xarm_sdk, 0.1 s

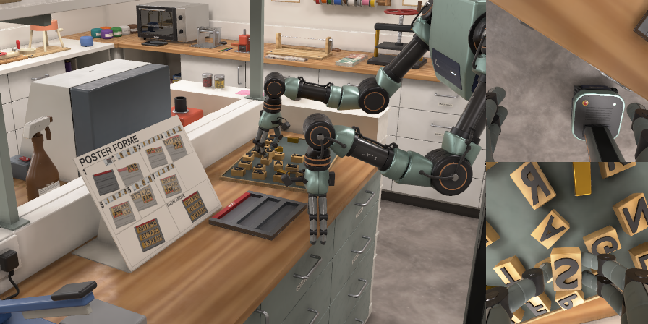R 586 -330 70, 8 -9 -99, 72 69 -1, 25, tips 0 -22 145, 12 21 146, -12 21 146. L 498 285 105, 0 0 -100, 0 -100 0, 126, tips 0 75 145, 12 -74 147, -12 -74 147. Base. Camera 674 1577 760, 0 -93 -36, -100 0 0
right.set_servo_cartesian([586.5, -330.2, 70.2, -179.5, 7.0, 134.0])
right.set_gripper_position(171)
right.move_thumb(0.0, -21.6, 145.3)
right.move_index(11.5, 20.9, 146.3)
right.move_middle(-11.5, 20.9, 146.3)
left.set_servo_cartesian([498.5, 284.9, 105.4, 179.9, 0.2, 0.0])
left.set_gripper_position(850)
left.move_thumb(0.0, 75.2, 145.4)
left.move_index(11.5, -74.1, 146.5)
left.move_middle(-11.5, -74.1, 146.5)
base.move(0.0, 0.0, 0.0)

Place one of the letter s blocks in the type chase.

right.set_servo_cartesian([584.8, -332.3, 70.0, -179.5, 7.0, 134.0])
right.set_gripper_position(70)
right.move_thumb(0.0, -11.7, 142.1)
right.move_index(11.5, 13.9, 144.0)
right.move_middle(-11.5, 13.8, 144.0)
left.set_servo_cartesian([497.8, 282.4, 106.3, 180.0, 0.1, 0.0])
base.move(1.3, 39.2, 6.6)
